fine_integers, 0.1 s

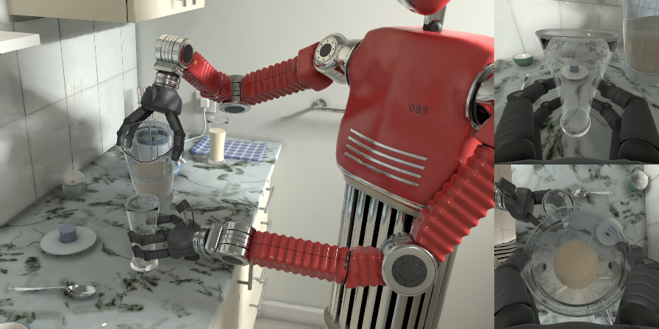R 476 -374 248, 37 18 -91, 68 -72 13, 119, tips 18 -68 146, 18 68 145, -18 62 147, -18 -60 147. L 543 -267 88, 50 -84 -21, -86 -51 0, 48, tips 18 32 146, 18 -32 146, -18 -29 146, -18 29 146. Camera 889 613 651, -53 -76 -38, -83 56 5
47638,-37422,24787,-28159,-11564,-6468,11940,1849,-6752,14620,1842,6789,14540,-1842,6170,14703,-1842,-6014,14739,54265,-26699,8760,17850,-10110,14405,4823,1838,3212,14588,1842,-3211,14575,-1842,-2948,14607,-1842,2921,14570

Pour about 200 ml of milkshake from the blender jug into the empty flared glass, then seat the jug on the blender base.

49138,-37224,25207,-27959,-13598,-5397,10452,1873,-3149,15028,1842,1624,14897,-1842,-221,13600,-1842,116,13644,54196,-26655,8857,17832,-10111,14415,3336,1842,-219,13248,1842,1625,12210,-1842,1796,12146,-1842,-1764,12159
